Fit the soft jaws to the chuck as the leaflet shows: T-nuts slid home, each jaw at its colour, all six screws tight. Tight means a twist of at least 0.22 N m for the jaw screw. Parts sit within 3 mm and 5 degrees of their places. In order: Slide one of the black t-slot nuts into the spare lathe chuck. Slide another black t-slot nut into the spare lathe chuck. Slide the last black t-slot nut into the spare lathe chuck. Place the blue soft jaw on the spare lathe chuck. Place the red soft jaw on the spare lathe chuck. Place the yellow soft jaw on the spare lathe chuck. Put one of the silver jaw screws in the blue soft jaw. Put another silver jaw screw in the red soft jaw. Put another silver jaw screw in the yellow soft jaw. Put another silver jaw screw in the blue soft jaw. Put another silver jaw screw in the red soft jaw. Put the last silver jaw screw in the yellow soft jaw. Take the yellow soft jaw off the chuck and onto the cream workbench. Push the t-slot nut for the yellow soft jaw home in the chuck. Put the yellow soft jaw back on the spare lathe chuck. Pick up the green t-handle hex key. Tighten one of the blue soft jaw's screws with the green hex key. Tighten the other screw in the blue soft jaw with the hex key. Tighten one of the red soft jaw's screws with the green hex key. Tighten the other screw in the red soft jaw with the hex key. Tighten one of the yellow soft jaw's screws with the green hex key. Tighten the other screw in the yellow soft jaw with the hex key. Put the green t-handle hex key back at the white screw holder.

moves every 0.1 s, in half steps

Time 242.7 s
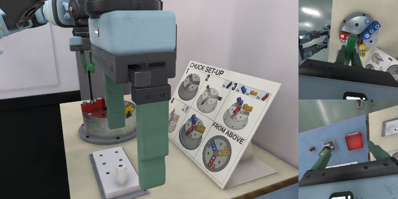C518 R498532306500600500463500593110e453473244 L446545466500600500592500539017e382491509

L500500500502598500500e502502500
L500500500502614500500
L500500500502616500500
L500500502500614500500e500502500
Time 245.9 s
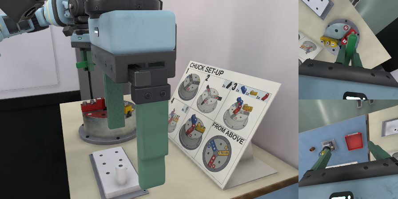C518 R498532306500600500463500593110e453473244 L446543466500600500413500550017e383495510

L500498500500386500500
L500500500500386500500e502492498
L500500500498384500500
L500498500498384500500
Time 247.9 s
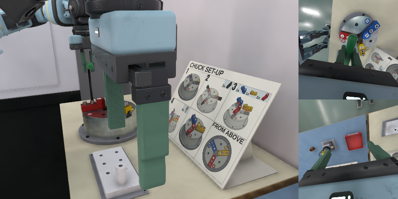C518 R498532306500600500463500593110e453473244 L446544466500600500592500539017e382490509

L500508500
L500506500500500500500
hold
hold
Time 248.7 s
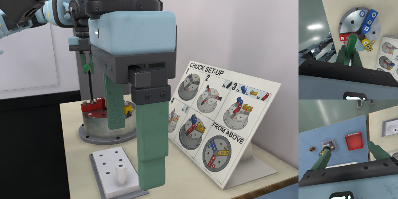C518 R498532306500600500463500593110e453473244 L446545466500600500600500492017e382491509

L500500500502614498500e498502500
L500500500500616498500
L502500500502616498500
L502500500502614500500e504502499
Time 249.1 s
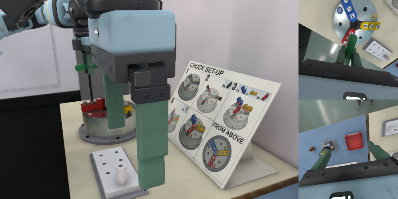C518 R497532306500600500463500593110e453473244 L446545466500600500557500418017e382492509

L502500500502614500500
L502500500500616498500
L500500500500616498500e498504500
L500500500502616498500
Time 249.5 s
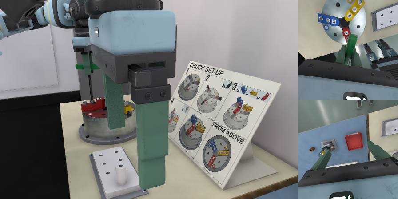C518 R498532306500600500463500593110e453473244 L446545466500600500473500404017e382493509

L500500500502616498500
L500500500502614500500
L500500500502614500500e500500500
L500500500500616500500
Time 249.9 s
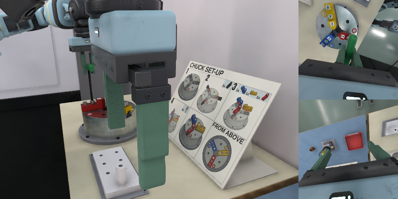C518 R498532306500600500463500593110e453473244 L446545465500600500408500460017e383494509

L500500500500616500500
L500500500502616498500e500504500
L500500500502616498500
L500500500502616500500
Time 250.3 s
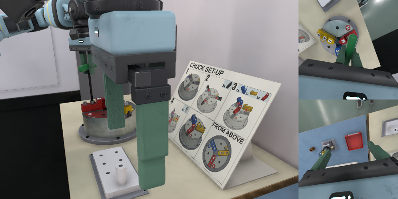C518 R498532306500600500463500593110e453473244 L446545465500600500411500546017e382495510

L500500500500616500500e500502500
L500500500500614500500
L500500500500614500500
L500500500502616500500e498504502
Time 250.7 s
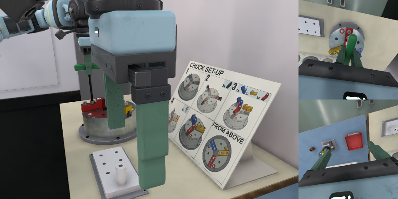C518 R498532306500600500463500593110e453473244 L446545466500600500480500598017e383496510

L500498500502608500500
L500490500500566500500
L500482500500514500500
L500484500500454500500
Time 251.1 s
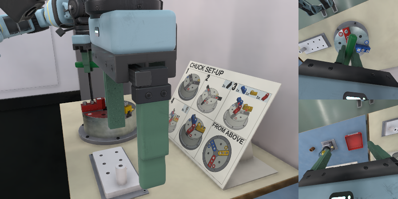C518 R498532306500600500463500593110e453473244 L446543466500600500512500599017e383496510

L500494498498408500500e500490498
L500500500498390500500
L502500500500386500500
L500500500498384500500e500492498
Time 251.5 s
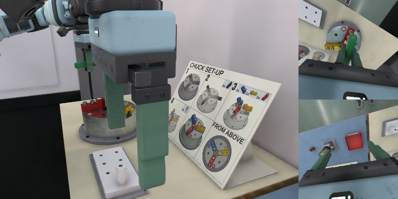C518 R498532306500600500463500593110e453473244 L446543466500600500434500575017e383495510

L500498500498384500500
L500498500498386500500
L500500500500386500500
L500500500500384500500e500492498
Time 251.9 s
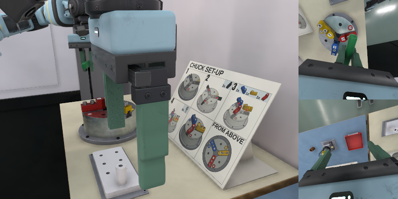C518 R498532306500600500463500593110e453473244 L446543466500600500400500497017e383494509

L502500500498384500500
L502498500498386500500
L500500500498386500500e500490498
L500500500500384500500
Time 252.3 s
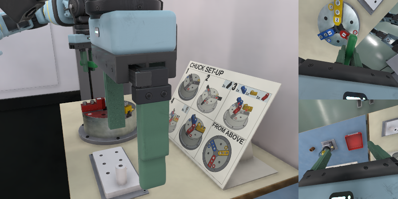C518 R498532306500600500463500593110e453473244 L446543466500600500439500421017e382492509

L498500500500384500500
L500498500498384500500
L500498502498384500500e500492498
L500500502498386502500
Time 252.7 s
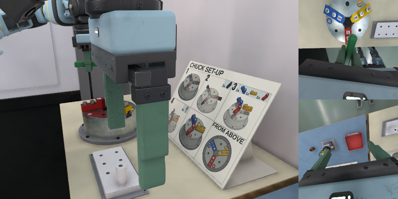C518 R498532306500600500463500593110e453473244 L446543466500600500523500403017e382491509

L500500500500386500500
L498500498500384500500e498492498
L498498500498384500500
L500500500498384500500
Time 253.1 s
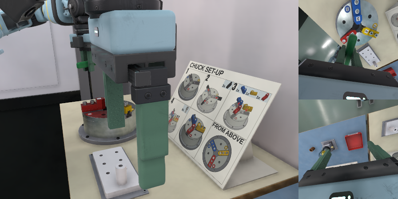C518 R498532306500600500463500593110e453473244 L446543466501600500590499456017e381490509

L500502500498384502500e502492498
L500502500500384502500
L500502500500392500500
L500506498500434500500
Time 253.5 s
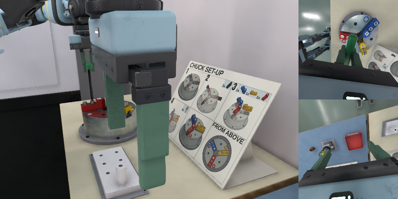C518 R498532306500600500463500593110e453473244 L446544466500600500594500535017e382489509

L500506500
L500508500
L500508500
L500506500500498500500
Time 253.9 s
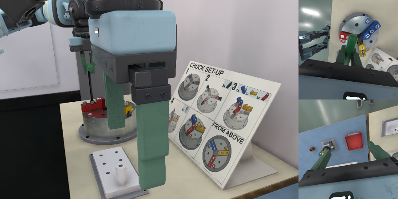C518 R498532306500600500463500593110e453473244 L446545466500600500592500539017e382489509

hold
hold
hold
L500498500500550500500e498498500
L500498502500600500500
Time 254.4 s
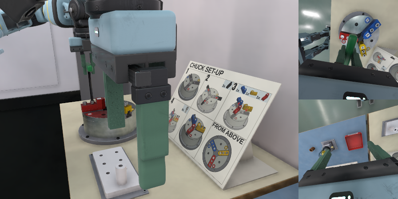C518 R498532306500600500463500593110e453473244 L446546466500600500597500525017e382489509

L500498502500614500500
L500498500502614498500e500502500
L502498500502616498500
L502498500502616500500
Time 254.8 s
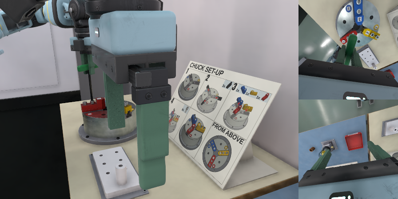C518 R498532306500600500463500593110e453473244 L446546466500600500581500441017e382491509

L502498500502616500500e502502500
L500500500502616498500
L500500500502616498500
L500500500502616500500e500504502
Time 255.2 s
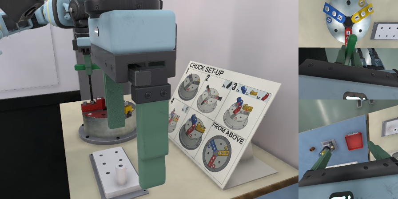C518 R498532306500600500463500593110e453473244 L446546466500600500505500400017e382492509

L502500500502616500500
L500500500500616500500
L500500500500614500500e500500500
L500500500502614498500
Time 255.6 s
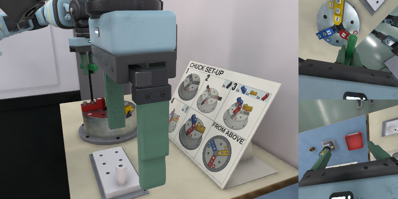C518 R498532306500600500463500593110e453473244 L446546466500600500426500433017e383493509

L500500498502616498500
L500500500502616500500
L500500500500616500500e500502500
L500500500500616500500
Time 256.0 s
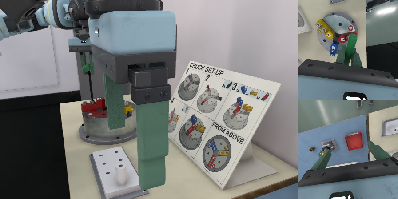C518 R498532306500600500463500593110e453473244 L446546465500600500401500515017e383494509

L498500500500616500500
L498500500500616500500e500502500
L498500500500614500500
L500500500502614500500
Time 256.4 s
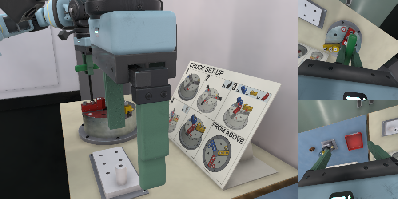C518 R498532306500600500463500593110e453473244 L446546466500600500449500586017e382495510

L500500500500616500500
L500498502500608500500e498500500
L500490500500566500500
L500482500500514500500
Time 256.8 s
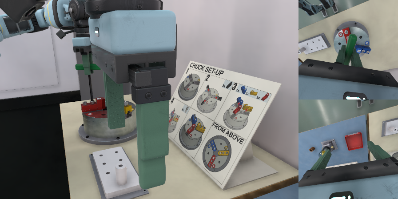C518 R498532306500600500463500593110e453473244 L446545466500600500519500598017e382495510

L500484498500456500500
L500494498500408500500
L500500500500388500500e502492498
L500500500498386500500
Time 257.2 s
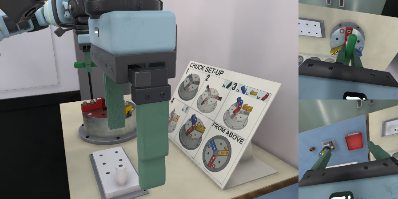C518 R498532306500600500463500593110e453473244 L446543466500600500463500593017e383494510

L500498500498386500500
L500500500498384500500e500492498
L502500500500384500500
L502498500500386500500
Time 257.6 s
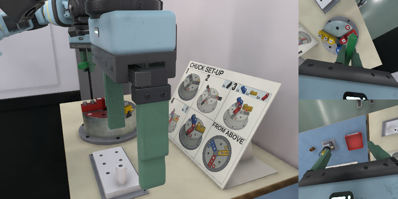C518 R498532306500600500463500593110e453473244 L446543466500600500405500530017e382493509

L500500500498386500500
L500500500498384500500e498492498
L500500500498384500500
L500498500500384500500
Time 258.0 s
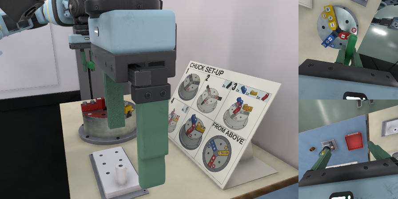C518 R498532306501600500463500593110e453473244 L446543466500600500416500446017e382492509

L500500500500384500500e500494500
L500498500498386500500
L500500500498386500500
L500498502500384500500e498490498
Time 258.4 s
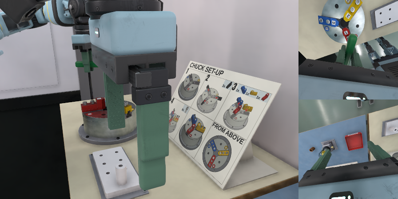C518 R498532306500600500463500593110e453473243 L446543466500600500489500401017e382491509

L500500500500384500500
L500498500498384500500
L500500500498384502500e502490498
L500500500498384502500
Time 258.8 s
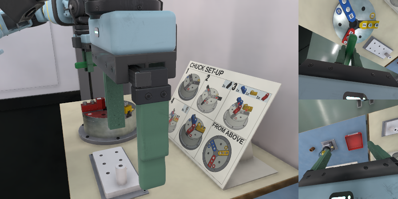C518 R498532306500600500463500593110e453473244 L446543466500600500570500429017e382489509

L498500500500386500500
L498502500500386500500
L500502500500384500500e500492498
L500504500498392500500
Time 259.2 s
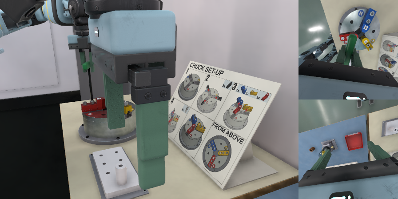C518 R498532306500600500463500593110e453473244 L446544466500600500600500509017e382488509

L500504500498434500500
L500506500500478500500
L500506500500496500500
L500508500
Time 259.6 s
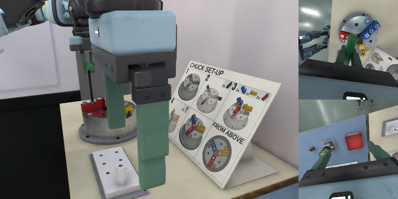C518 R498532306500600500463500593110e453473244 L446545466500600500592500538017e381488509

L500506500
hold
hold
L500500500502546500500
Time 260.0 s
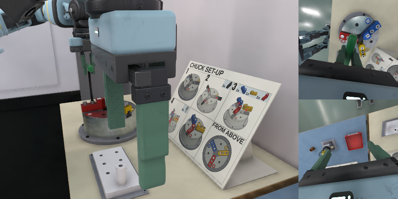C518 R498532306500600500463500593110e453473244 L446546466500600500592500538017e381489509

L502500500502592500500e504500499
L502500502502606500500
L502500502500606500500
L502500502500608498500e500504500
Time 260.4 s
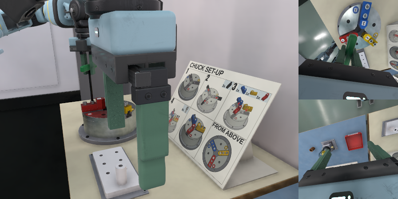C518 R498532306500600500463500593110e453473244 L446546466499600500594501465017e382490509

L500500500502608498500
L500500500502608498500
L502500500502608498500e502504500
L502500500502608498500
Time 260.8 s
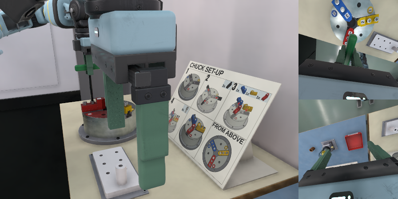C518 R498532306500600500463500593110e453473244 L446546466500600500537500407017e382491509

L502500500502608498500
L502500500502606498500e500502500
L500500500502606498500
L500500500500608498500
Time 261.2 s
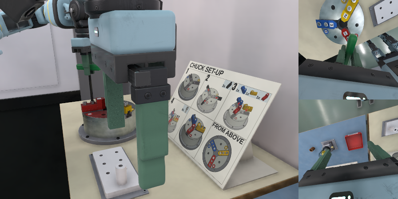C518 R498532306500600500463500593110e453473244 L446546466500600500457500410017e382492509

L502500500500608500500e500504502
L502500500502608500500
L500500500502608498500
L500500500500608498500e496502501
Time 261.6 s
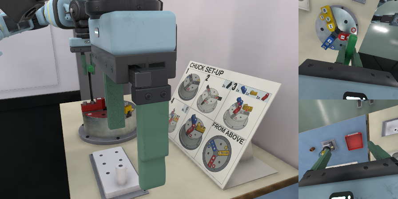C518 R498532306500600500463500593110e453473244 L446546465500600500404500471017e383493509

L500500500500608498500
L500500500502608498500
L500500500502608500500
L500500500502606500500e500500500
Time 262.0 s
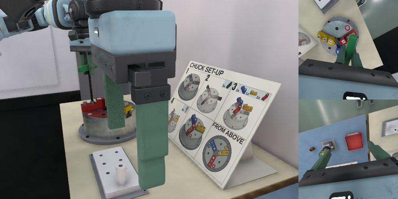C518 R498532306500600500463500593110e453473244 L446546465500600500414500551017e383494510

L500500502500606500500
L500500502500608500500
L500500500502606498500
L500500500502588498500e498500500
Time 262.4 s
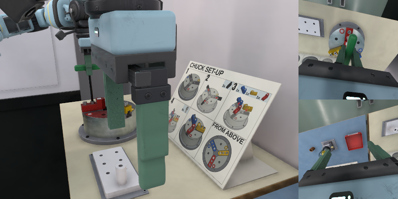C518 R498532306500600500463500593110e453473244 L446546466500600500478500597017e383495510

L500500502500568500500
L500500502500540500500
hold
L500500500
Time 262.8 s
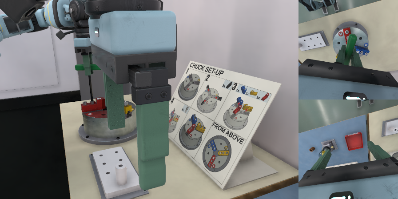C518 R498532306500600500463500593110e453473244 L446546466500600500507500600017e382495510

hold
hold
L500500500500490500500
L500498500500478500500
L500488500500478500500
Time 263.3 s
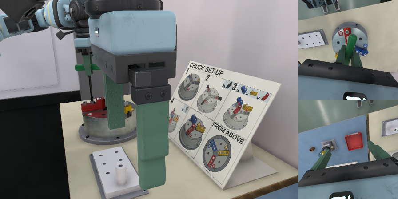C518 R498532306500600500463500593110e453473244 L446546466500600500499500600017e383495510

L500480500500480500500
L504476499500460500500
L508476499500434500500e506482497
L510482498500416500500e506482497
